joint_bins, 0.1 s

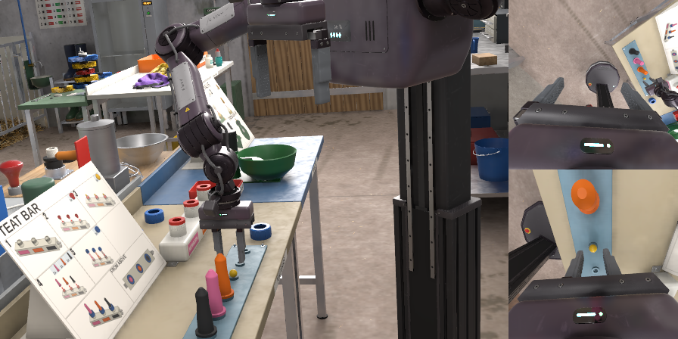R joints 58 56 -106 108 -52 -30 96, 313 -226 61, 0 0 -100, 64 -77 0, 36. L joints 140 34 -125 105 -77 38 152, 467 182 482, 0 0 -100, 0 -100 0, 110. Torso joints 899. Base. Camera 1076 862 639, -59 -76 -28, -77 63 -9

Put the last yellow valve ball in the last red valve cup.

129 124 122 122 135 129 126 84 128 128 128 128 128 128 128 255 128 128 128 128
